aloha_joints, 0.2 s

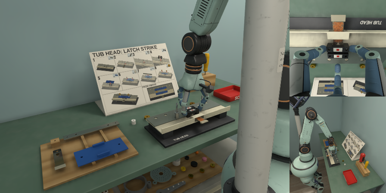R joints -3 10 141 -2 19 -55, 312 15 72, 8 0 -100, 50 87 4, 66, tips 0 -41 147, 36 21 147, -35 20 147. Torso joints 305. Base. Camera -227 493 422, 82 -43 -39, -48 -88 -4
[-0.051, 0.168, 2.467, -0.028, 0.328, -0.968, 0.47, 0.000, -0.041, 0.147, 0.036, 0.021, 0.147, -0.035, 0.020, 0.147, 0.305, 0.000, 0.000, 0.000]

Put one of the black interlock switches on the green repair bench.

[-0.051, 0.167, 2.467, -0.028, 0.328, -0.969, 0.41, 0.000, -0.036, 0.146, 0.029, 0.017, 0.146, -0.029, 0.017, 0.146, 0.305, 0.000, 0.000, 0.000]
